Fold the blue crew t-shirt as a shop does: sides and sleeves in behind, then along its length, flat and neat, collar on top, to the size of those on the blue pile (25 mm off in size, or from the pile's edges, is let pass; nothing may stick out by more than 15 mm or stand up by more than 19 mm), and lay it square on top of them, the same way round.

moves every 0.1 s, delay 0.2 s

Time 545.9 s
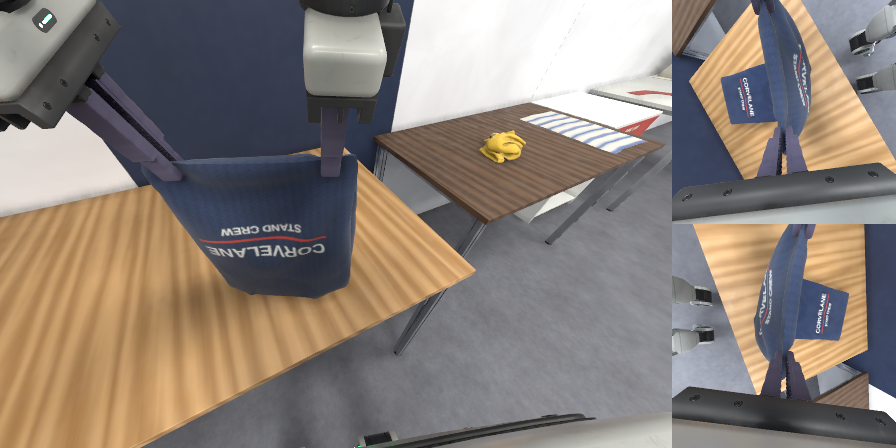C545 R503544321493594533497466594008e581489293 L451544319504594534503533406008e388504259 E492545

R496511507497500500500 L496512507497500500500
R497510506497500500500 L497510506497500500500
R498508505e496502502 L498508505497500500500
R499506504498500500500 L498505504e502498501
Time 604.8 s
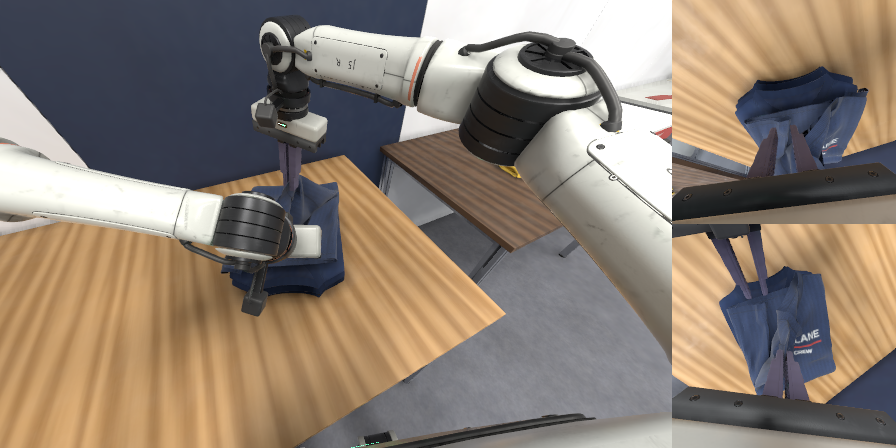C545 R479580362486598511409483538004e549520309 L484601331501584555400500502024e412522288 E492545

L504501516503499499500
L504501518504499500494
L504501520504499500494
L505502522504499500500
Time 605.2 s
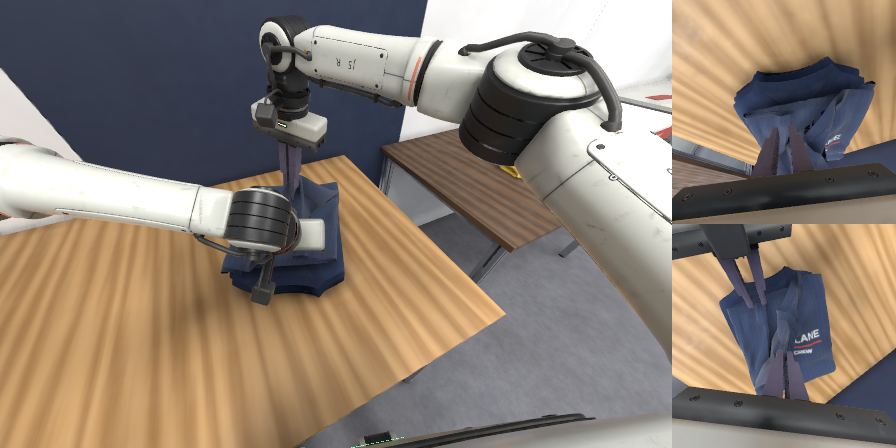C545 R479580362486598511409483538004e549520309 L485601337501582557400500501015e414523289 E492545

L505502523504499500500
L504503524504498500500
L503503525504498500500
L504504525505499500500
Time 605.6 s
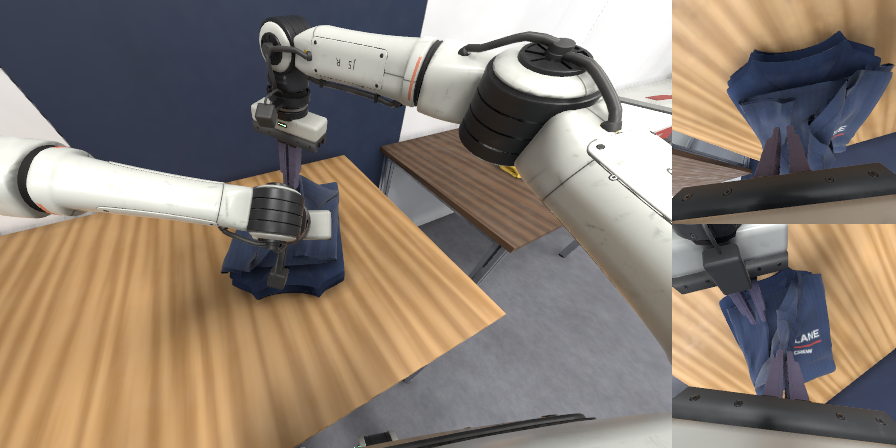C545 R479580362486598511409483538004e549520309 L487602347499579562400500499012e419526291 E492545

L503505525505499500500
L502506526505500500500
L502507527504500500500
L501508523504500500500
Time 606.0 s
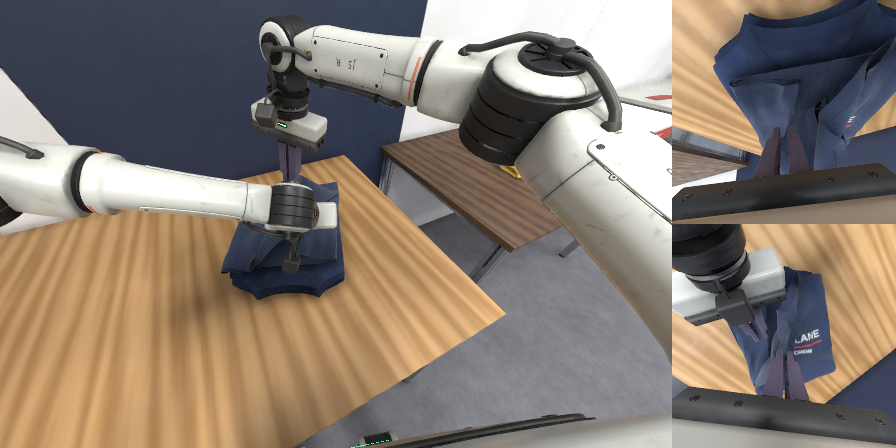C545 R479580362486598511409483538004e549520309 L489604358498574567400500497012e423529293 E492545

L501510516504500500500
L501511508
L500512502
L500512498501500500500
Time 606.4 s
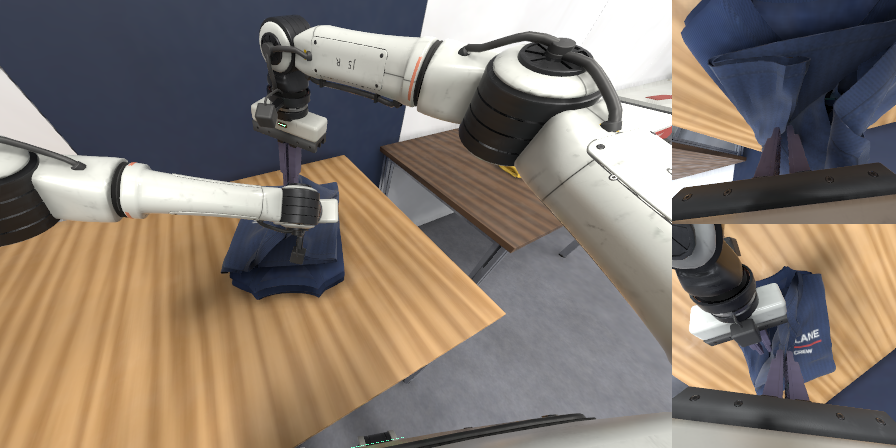C545 R479580362486598511409483538004e549520309 L489608367497570571400500497012e426533295 E492545

L500511497
L500507495
L500503494499500499500
L500501493
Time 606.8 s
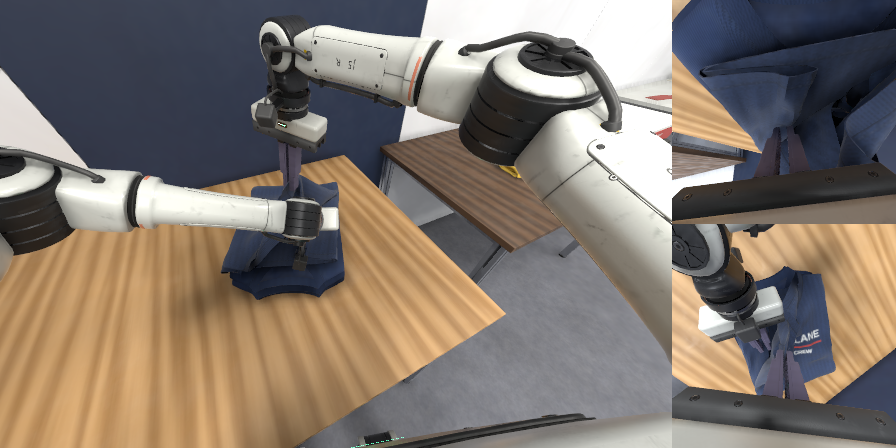C545 R479580362486598511409483538004e549520309 L489613367497570572400500497012e426536295 E492545

L500500492498500500500
L500500492
L501500492499500500500
L501501493499500500500
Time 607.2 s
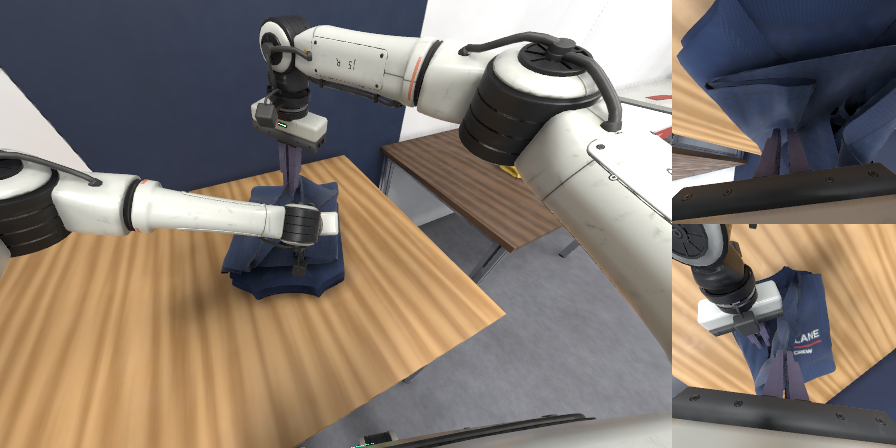C545 R479580362486598511409483538004e549520309 L489613363498571570400500497012e425536295 E492545

L500500495499500500500
L500500497499500500500
hold
hold
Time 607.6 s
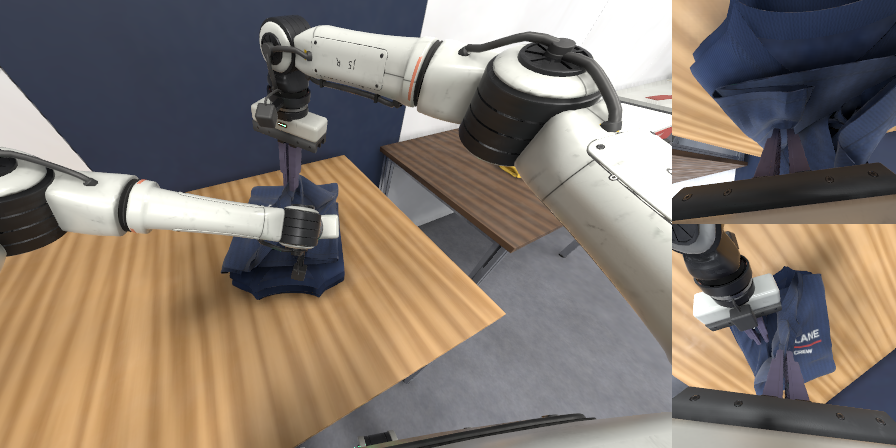C545 R479580362486598511409483538004e549520309 L490613361498572570400500497012e425535294 E492545

hold
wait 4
L500500497
L500499495499500500500
L500498495
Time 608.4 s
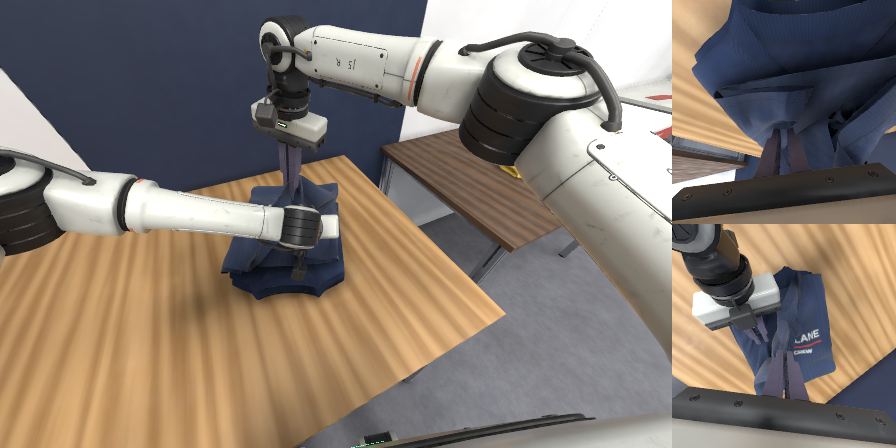C545 R479580362486598511409483538004e549520309 L490613360498572569400500497012e425535294 E492545

L501499495
L501499494499500500500
L501499493
L501499493499500500500
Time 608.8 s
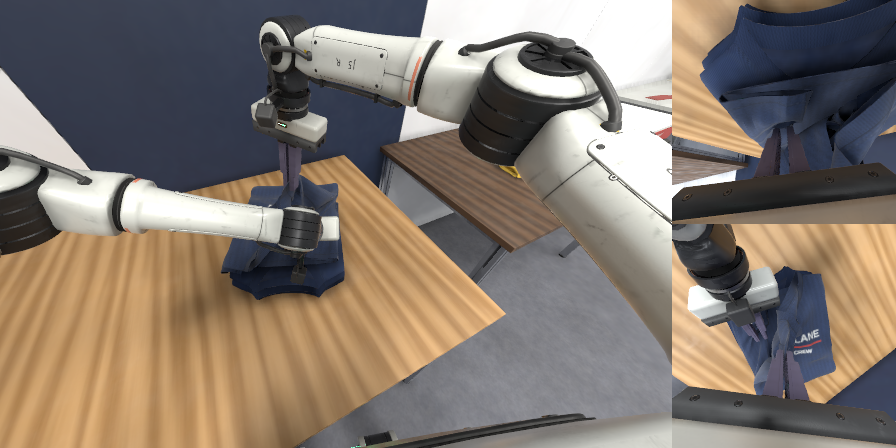C545 R479580362486598511409483538004e549520309 L490613358498573568400500497012e424535294 E492545

L501500492498500500500
L502500491
L502500490498500500500
L503500490498500500500
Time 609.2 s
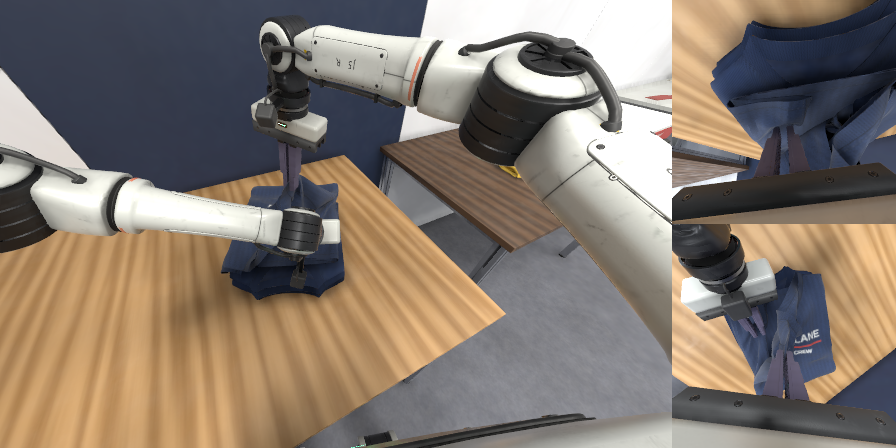C545 R479580362486598511409483538004e549520309 L491613354498574567400500497012e424534294 E492545

L503501489498500500500
L503501488498500500500
L503500488498500500500
L503500487497500500500
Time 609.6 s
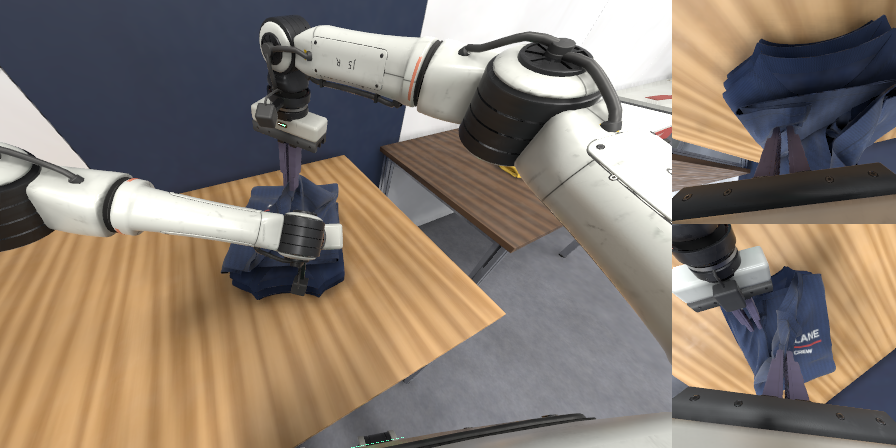C545 R479580362486598511409483538004e549520309 L492613349498576565400500497012e424533294 E492545

L503501487
L503501487498500500500
L503501486497500500500
L502500485497500500500
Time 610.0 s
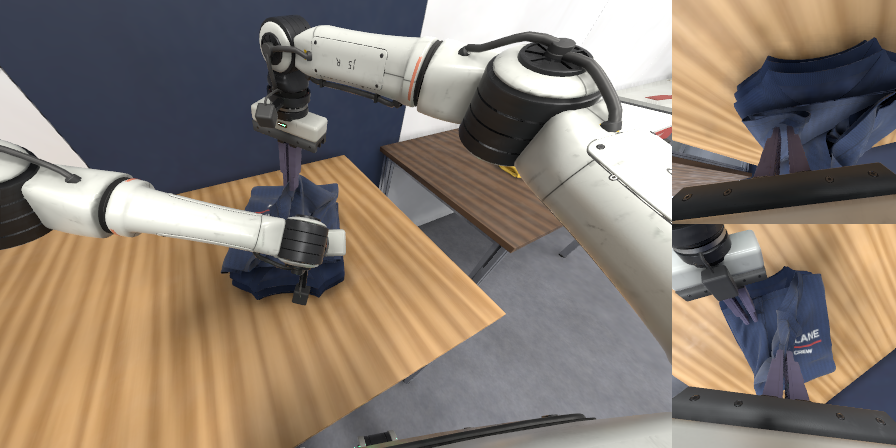C545 R479580362486598511409483538004e549520309 L493613343498578562400500497012e425533294 E492545

L502500485497500500500
L502498485497500500500
L502496484497500500500
L499494485496500500500
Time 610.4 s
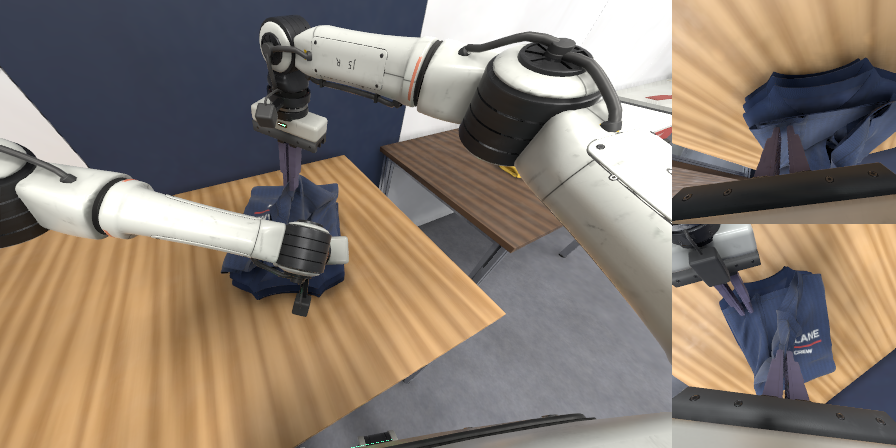C545 R479580362486598511409483538004e549520309 L494613337498581558400500497012e425532294 E492545

L496492486496500500500
L493489486497500500500
L490487486497500500500
L486485485496500500500
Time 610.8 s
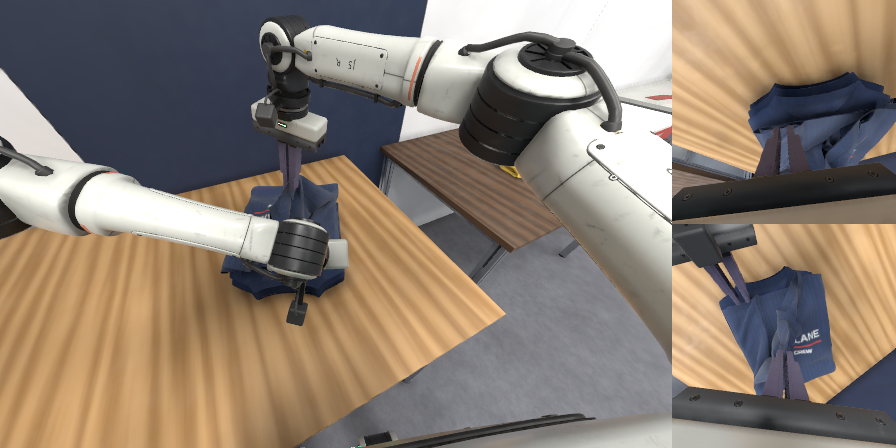C545 R479580362486598511409483538004e549520309 L492609330498584554400500497012e422529293 E492545

L484484485496500500500
L482484486496500500500
L481485487497500500500
L481487489497500500500
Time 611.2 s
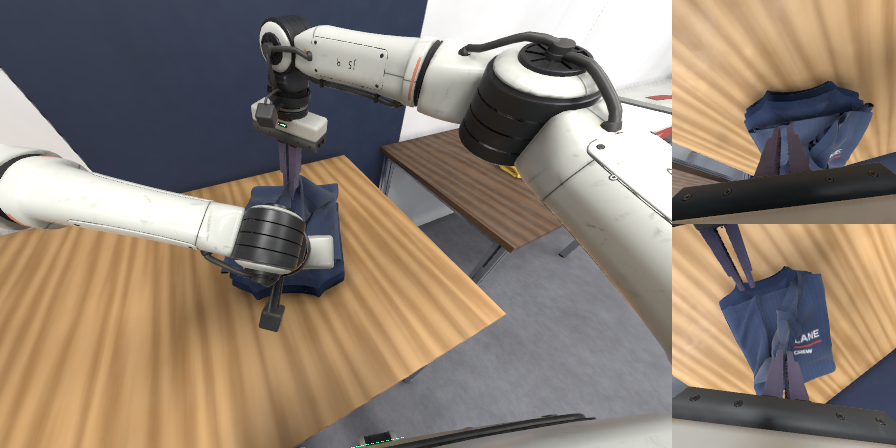C545 R479580362486598511409483538004e549520309 L485602324499587549400500497012e414524289 E492545

L481489491496500500500
L480490493497500500500
L479491495497499500500e481492485
L479492497
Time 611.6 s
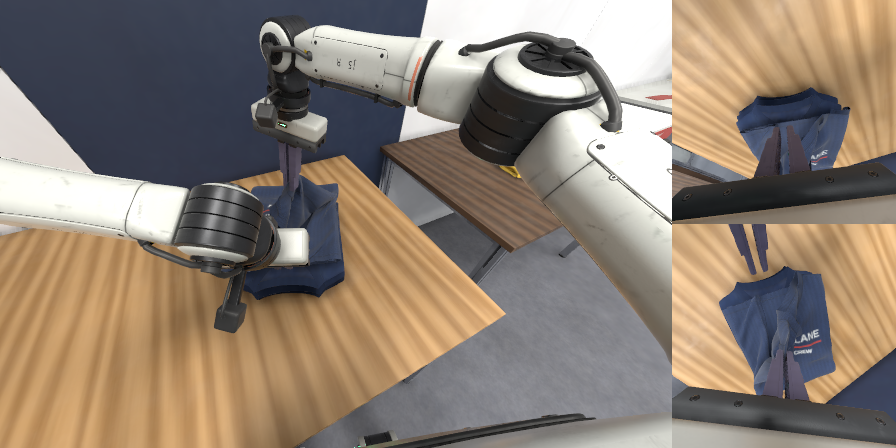C545 R479580362486598511409483538004e549520309 L477597319499589546400500498012e404521283 E492545

L478492498498500501500
L478493499497500501500
L478493501497500500500
L478494502498500500500
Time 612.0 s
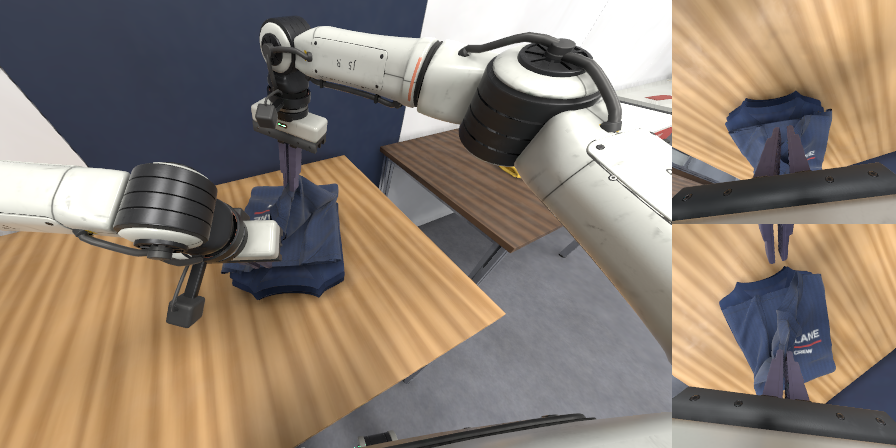C545 R479580362486598511409483538004e549520309 L467593318499591542400500497012e395519276 E492545

L478495502498500500500
L478495502498500500500
L479496503498500500500
L480496504
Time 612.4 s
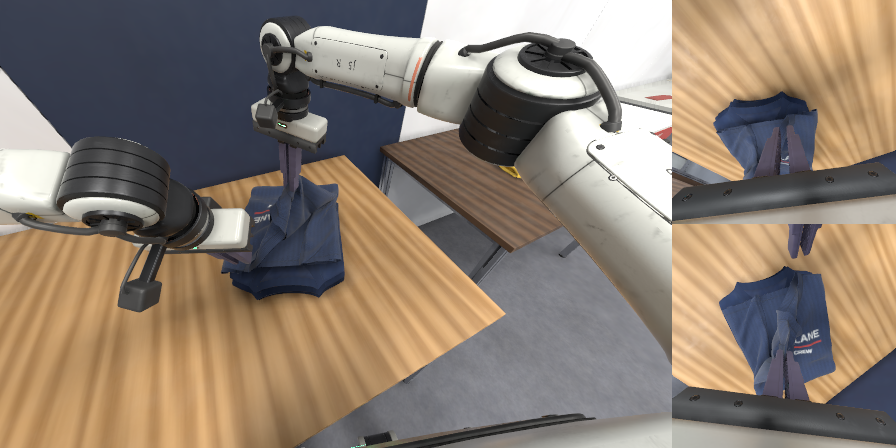C545 R479580362486598511409483538004e549520309 L457591319499592539400500497012e387521268 E492545

L482497503499500500500
L489498502
L496500501499499501500
hold
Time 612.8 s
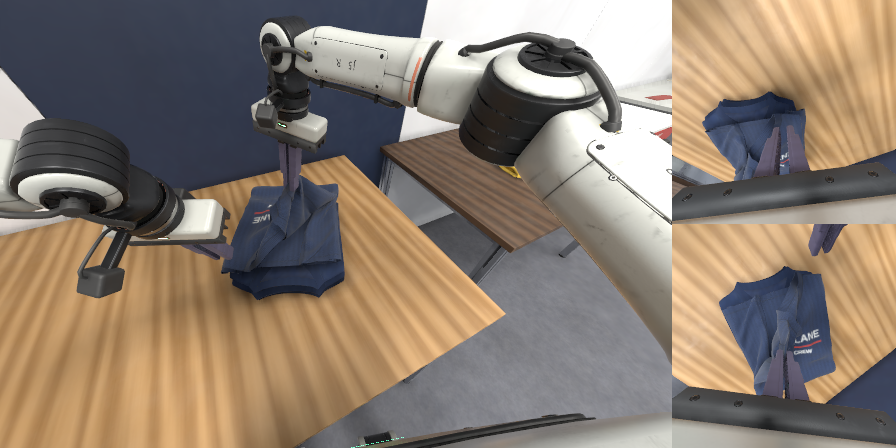C545 R479580362486598511409483538004e549520309 L450590321500593538400501497012e383522262 E492545

L500500500500500500500
hold
hold
R502501498 L501500500
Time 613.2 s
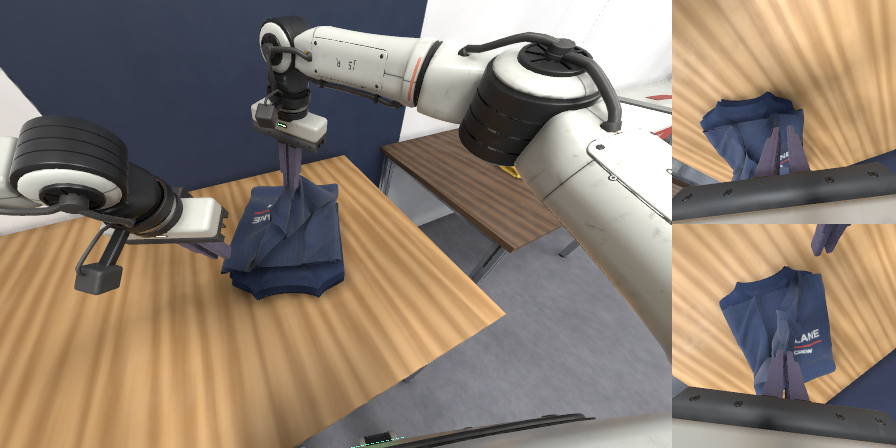C545 R479580362486598511409483538004e549520309 L450590321499593537400500497012e383522262 E492545

R504503496500499500500
R506504496500498500500
R507505494500498500500
R508507493501498499500
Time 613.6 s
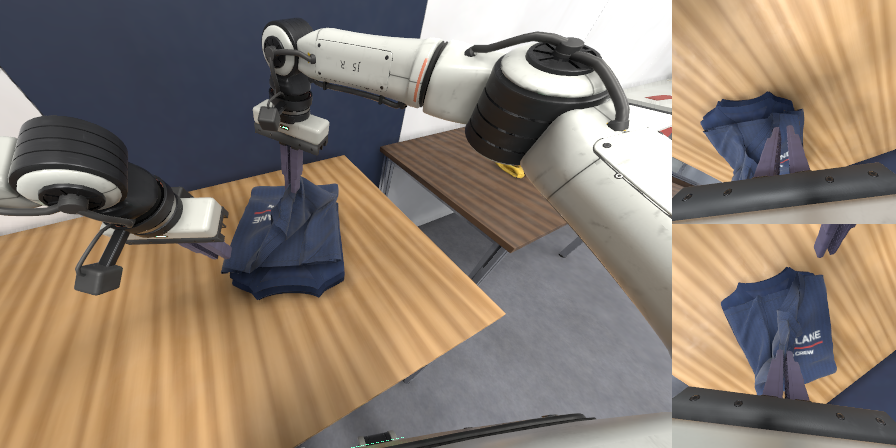C545 R481581360486598511409483537004e552520310 L450590321499593537400500497012e383522263 E492545

R509507492501497499500
R510508491500496500500
R511510491500496500500
R512511490500496500500
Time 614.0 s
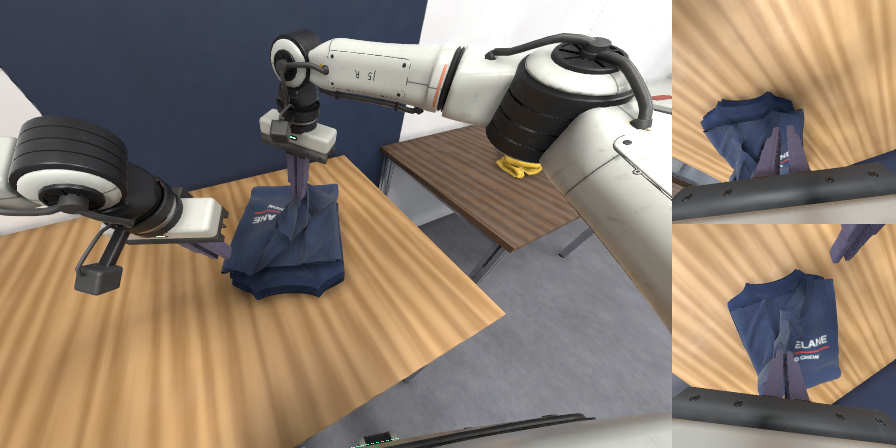C545 R485584357486598512407483532004e559520311 L450590321499593537400500497012e383522263 E492545

R512511490501496500500e519499500
R512512489501495499500
R512513489501495499500
R513515489501494500500
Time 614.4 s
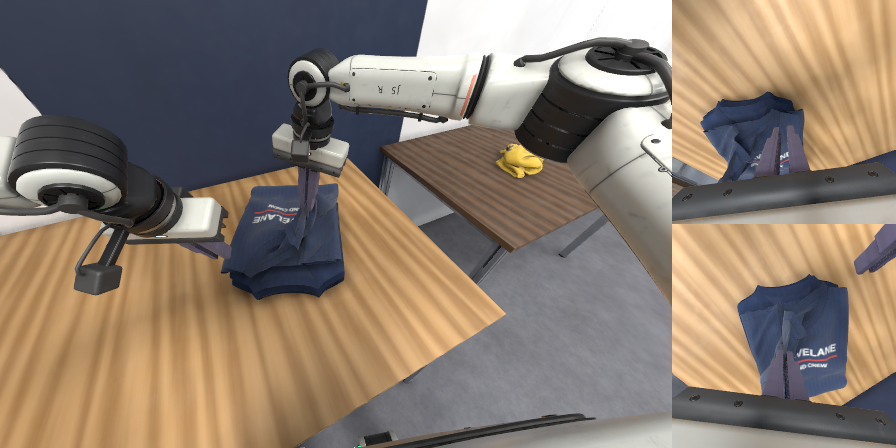C545 R490589352486598513405483525004e567520311 L450589321499593537400500497012e383522263 E492545

R513516489501494500500
R513516490501494500500
R512516490501493499500
R511516490501493499500
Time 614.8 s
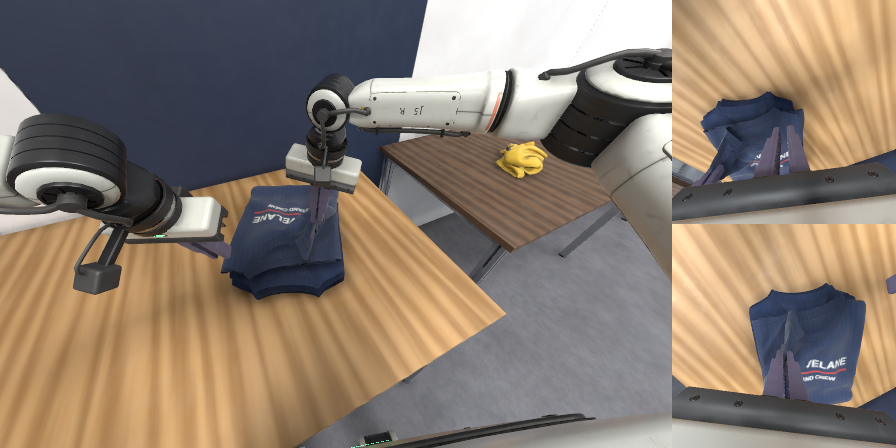C545 R496596347485598513403483516004e575523311 L450589321499593537400500497012e383522262 E492545

R510515491500494500500
R510514493498494502500
R509514493496494503500
R508513493496495502500
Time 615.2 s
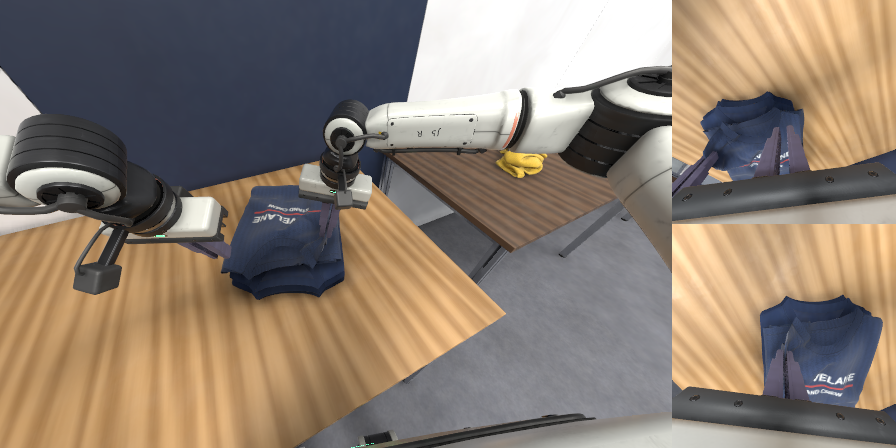C545 R500603343483598512402482507004e582526310 L450589321499593537400500497012e383522263 E492545

R506511494497496502500
R505510495497496502500
R505509496497497502500
R504508497497497502500
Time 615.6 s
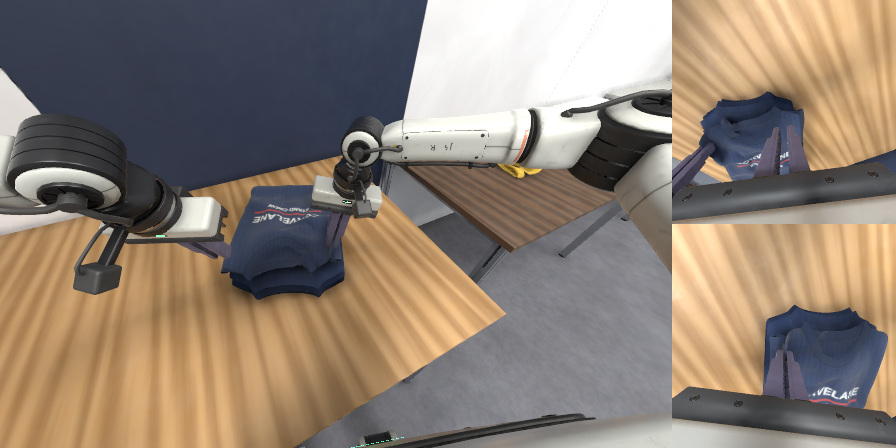C545 R503608341479598505402479501004e587530310 L450589321499593537400500497012e383522263 E492545

R503507497497497501500
R503506498498498501500
R502505498498498501500
hold
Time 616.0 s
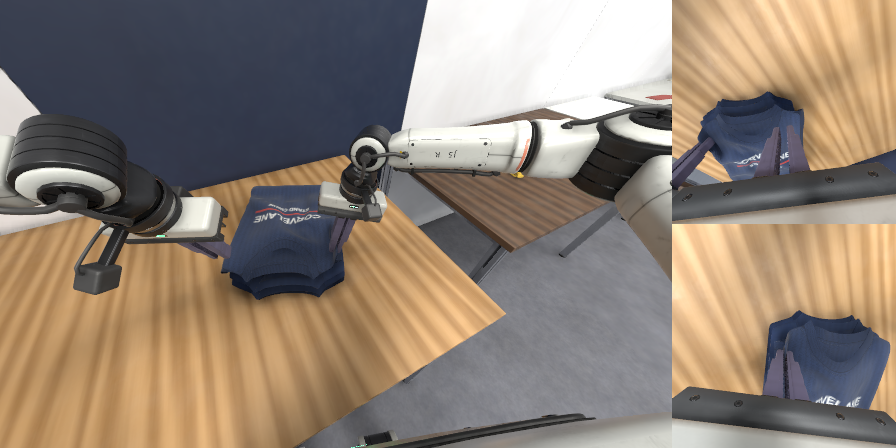C545 R505611339477597500403477498004e589533309 L450589321499593537400500497012e383522263 E492545

hold
hold
hold
hold
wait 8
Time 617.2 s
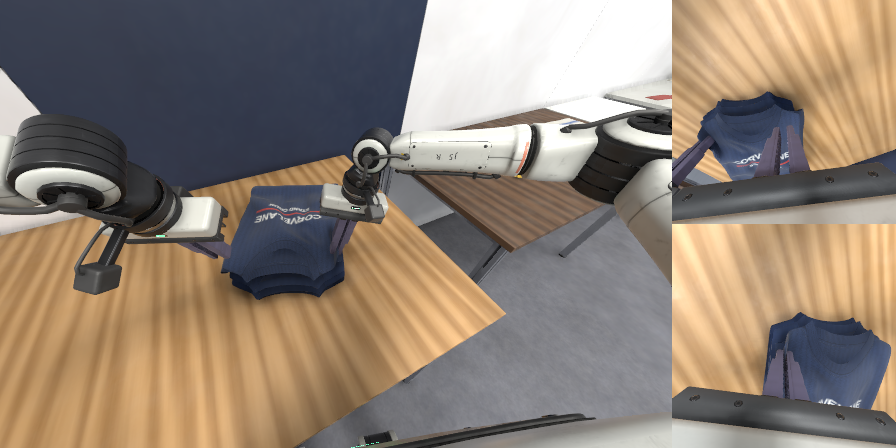C545 R505612339476597499403476497004e589534309 L450589321499593537400500497012e383522263 E492545

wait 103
R500498499
R499496498
R499494498
R498495497
R498497498
R498500499
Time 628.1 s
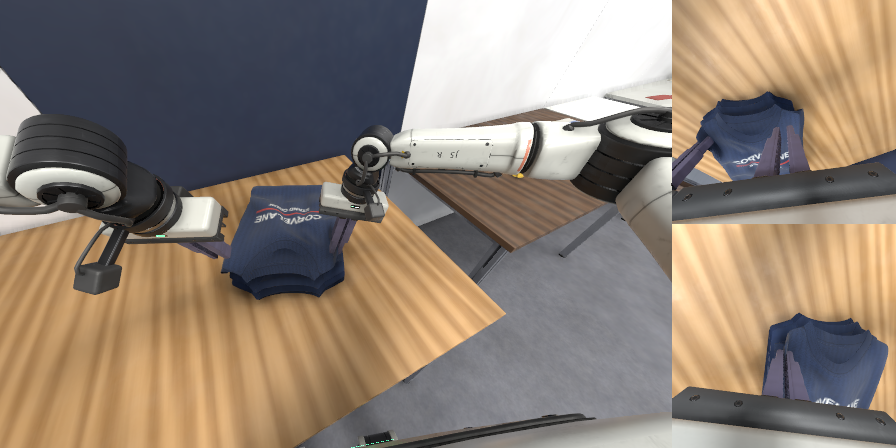C545 R505610339476597499403476497004e589533309 L450589321499593537400500497012e383522263 E492545

R498502499501500500500
R499505499
R499505499
R499505499
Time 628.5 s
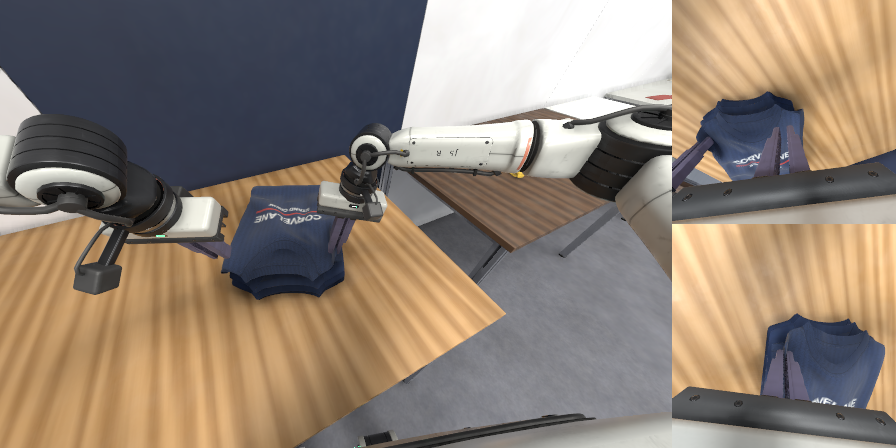C545 R504610338476597500403476497004e588533310 L450589321499593537400500497012e383522263 E492545

R499503500
hold
hold
R500500500
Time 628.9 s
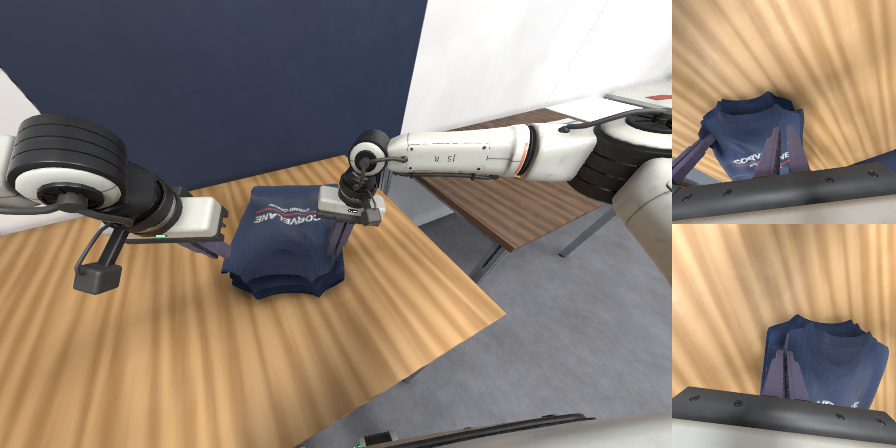C545 R503612338476597500403476497004e588534310 L450589321499593537400500497012e383522263 E492545

hold
R500500500500500500526
R502499500499500501500
R505498500
R507498500
R507498500
R504498501
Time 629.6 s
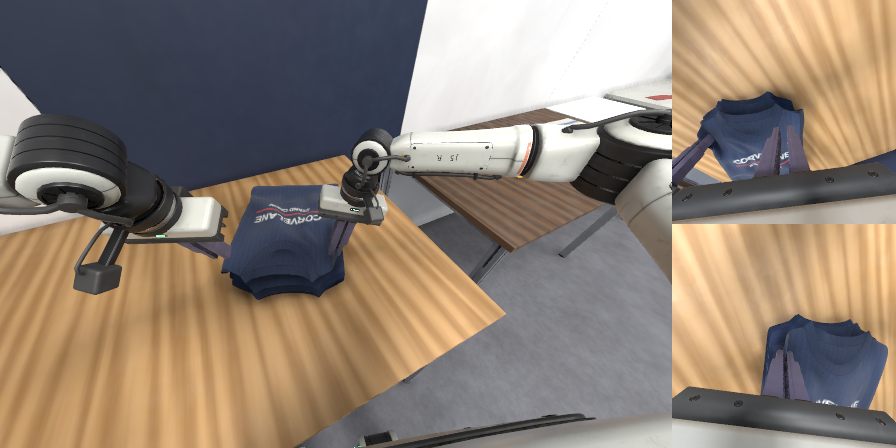C545 R505611338475597499403475497008e590534309 L450589321499593537400500497012e383522263 E492545

hold
R500500500
hold
hold
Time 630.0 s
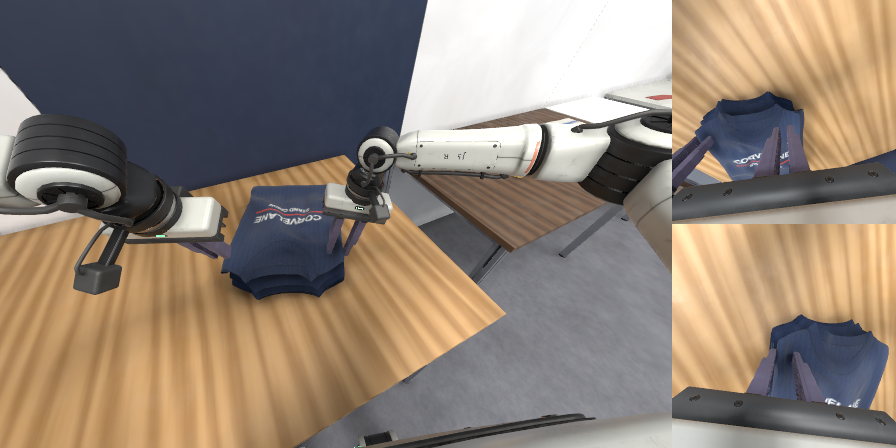C545 R506611338475597499403475497030e591534309 L450589321499593537400500497012e383522263 E492545

hold
R504493500500499499540e501492499
R507485500500499498540
R508480501500500497540
R508479501500500496540
R506478502500500496540
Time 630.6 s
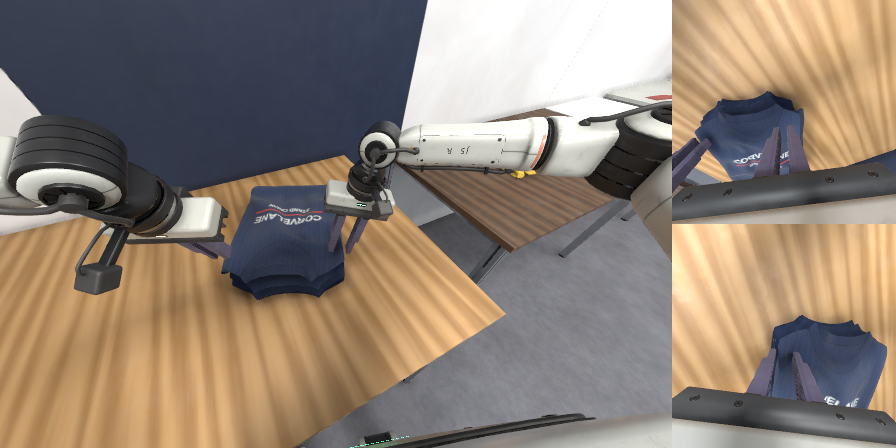C545 R508607338477597499403477496034e592530308 L450590321499593537400500497012e383522263 E492545

R503478502500500496540
R501478503501500497540
R498478505502500497500
R496477508
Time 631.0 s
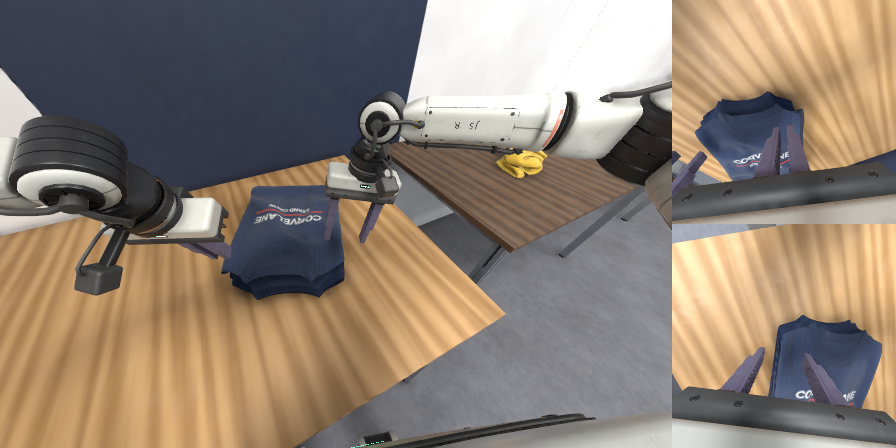C545 R510597339483599499402483496087e590525308 L450590321499593537400500497012e383522263 E492545

R493478511501500498500
R491479516502500497500
R489480518502500497500
R487482519502500498500
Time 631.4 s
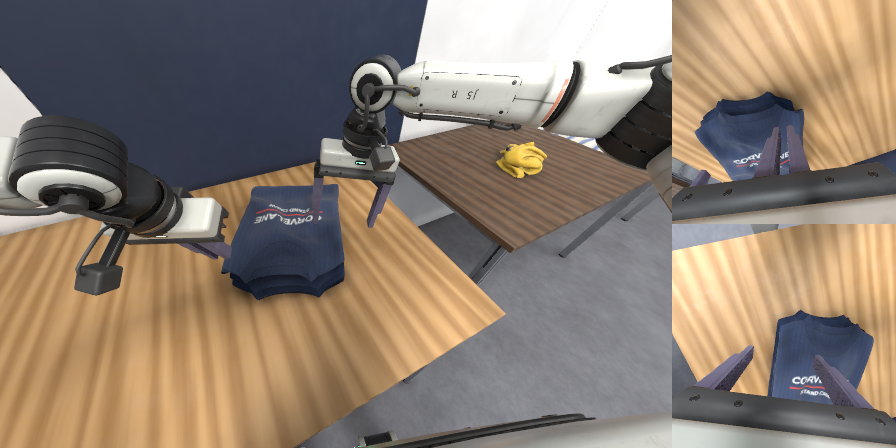C545 R508587343487599502401487496110e583520309 L450590321499593537400500497012e383522263 E492545

R486484520502500499500
R485486521502501498500
R485487521
R484489519502500499500
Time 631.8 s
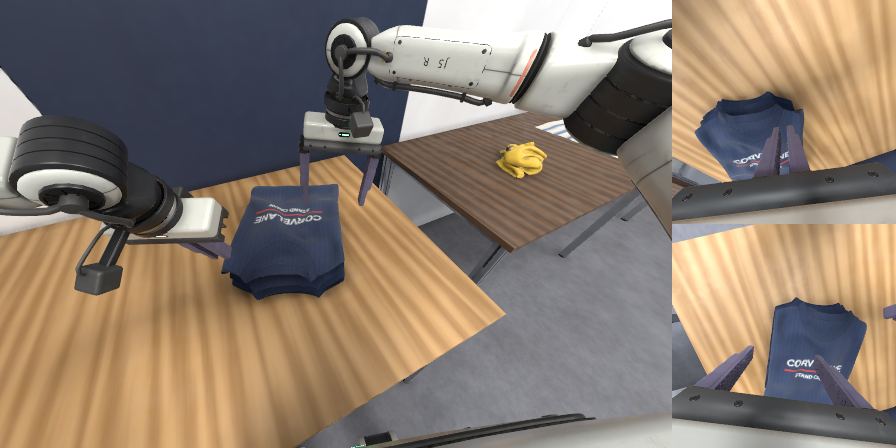C545 R503579352490599504401490496110e572517310 L450590321499593537400500497012e383522263 E492545

R486491517502500499500
R492495510
hold
hold
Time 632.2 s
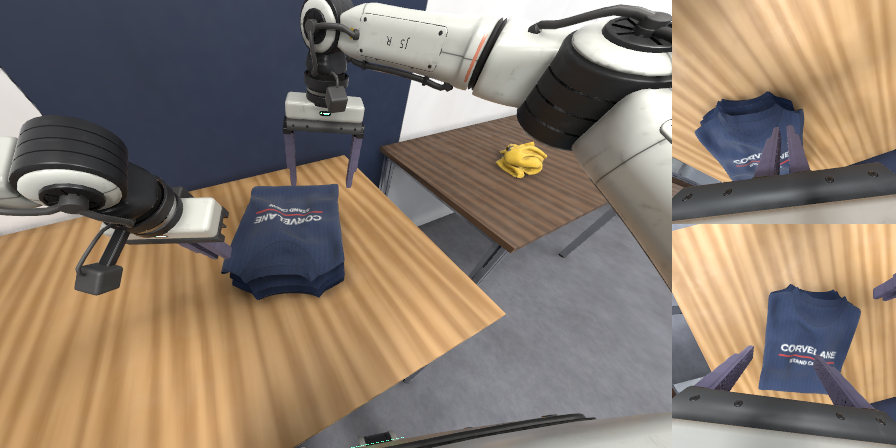C545 R496574360492600506400492496110e561516310 L450590321499593537400500497012e383522263 E492545

hold
hold
B500500505
B500500519
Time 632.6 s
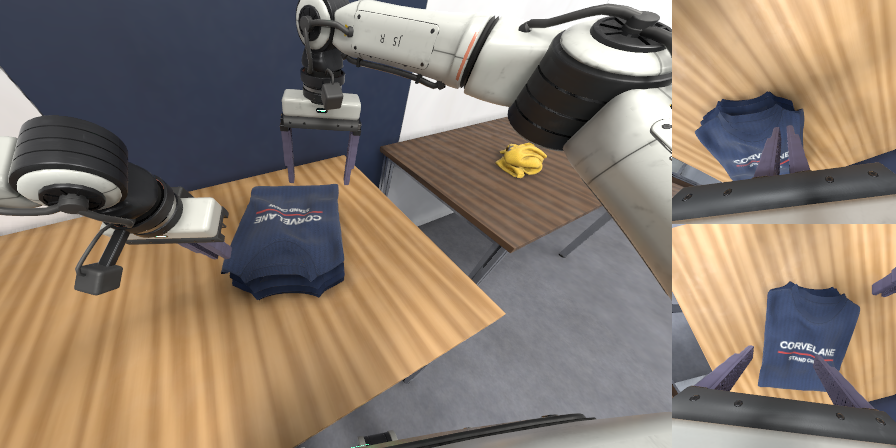C545 R496575360492599506400492496110e561516310 L450590321499593537400500497012e383522263 E492545

R499500500 L499500500 B500500536
R497500500 B500500546
L499500499 B499500545
B499500533
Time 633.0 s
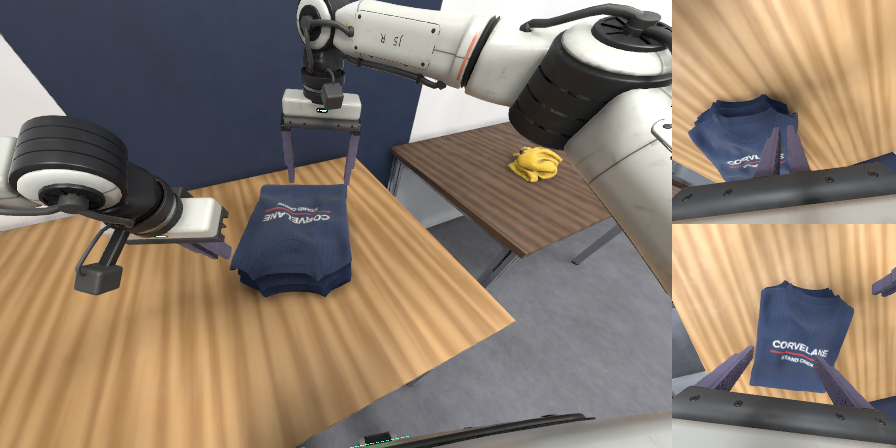C545 R496575360492599506400492496110e559516311 L450590321499593537400500497012e382522260 E492545

B500500514
R502500500 L501500501
hold
hold
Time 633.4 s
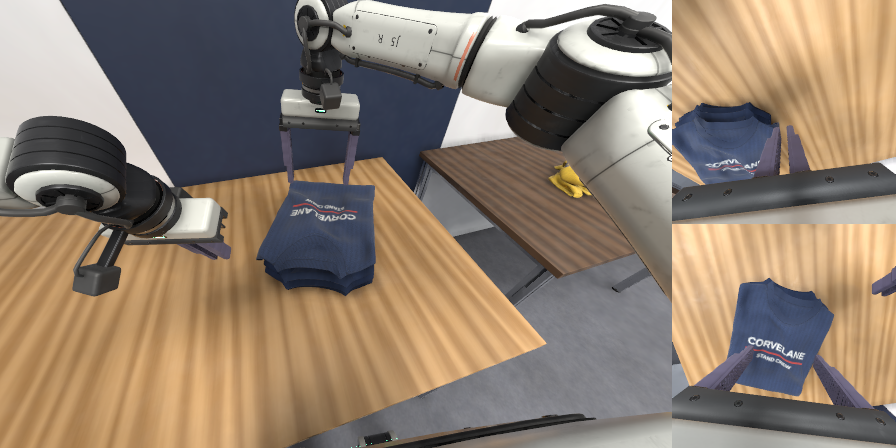C545 R496574360492599506400492496110e561516310 L450589320499593537400500497012e383522263 E492545

hold
R500500500 L500500500
hold
hold
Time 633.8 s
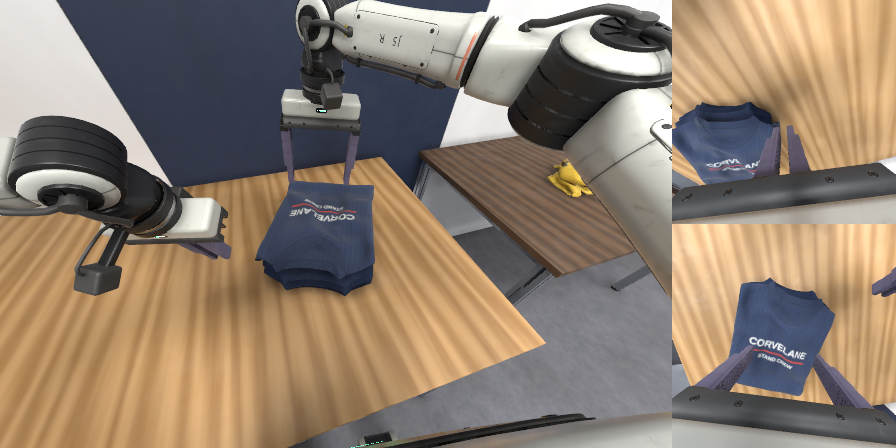C545 R496575360492599506400492496110e561516310 L450590321499593537400500497012e383522262 E492545

hold
R504500497501501500494 L501500504499501500540
R508501494502502499500 L503500509498501501500
R512501491503502499500 L505501512497501501500
R513502489503503498500 L505501514496502501500
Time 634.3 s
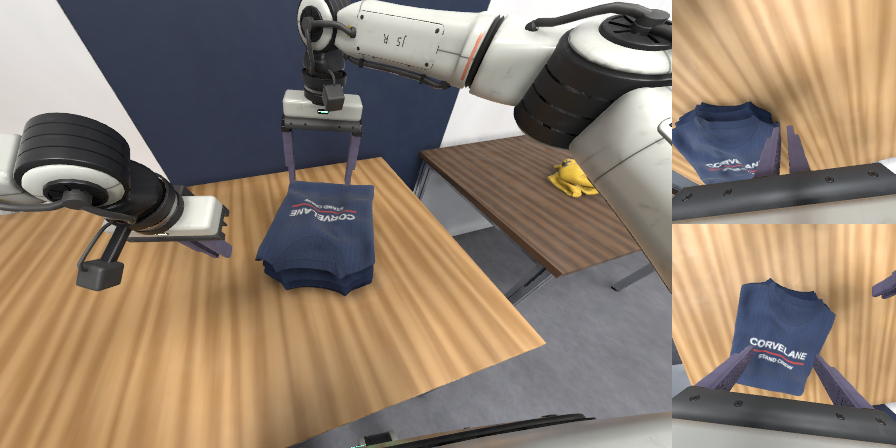C545 R498575358492599508400493498110e564516310 L450590322499593536400500498012e384521264 E492545

R514503488503504498500 L505502515496502501500
R514504486504504498500 L506503516495502501500
R514504484505504498500 L507504516495502501500
R514504483504504498494 L507504517495502502500
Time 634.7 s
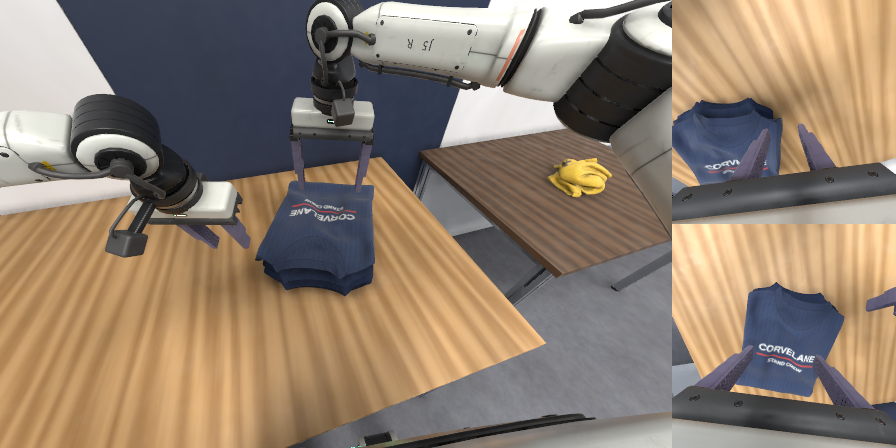C545 R504576353496599515400495503104e573513309 L453591329498596529400498501052e390521271 E492545

R513505482504504497500 L506505517494503502500
R512506480505504497494 L506507516494503502500
R509507479505504498500 L506508515494503502500
R507507479505504498494 L507508514494503502500
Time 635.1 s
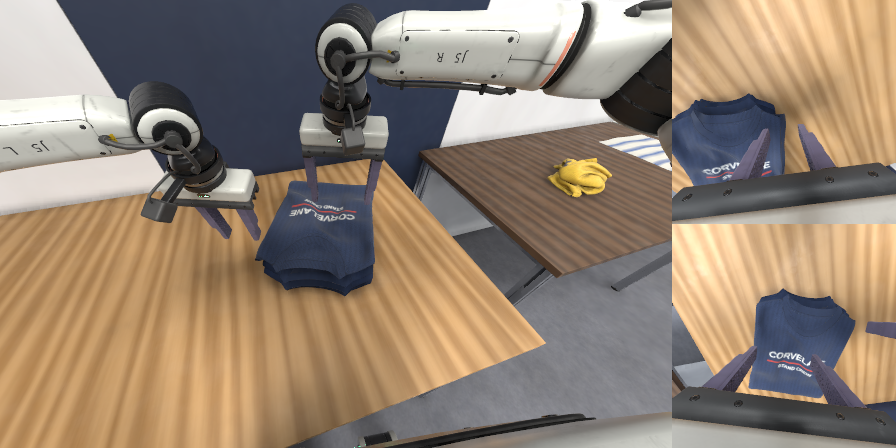C545 R510578345501597523400499509092e581511306 L456593336497598520400495505052e398522278 E492545

R506508479505502498500 L507509512494503501500
R504509478505500499494 L506509510495503501500
R503509479504500499500e502494497 L505509508495502502500
R502509480504500499494 L505510507496501502500
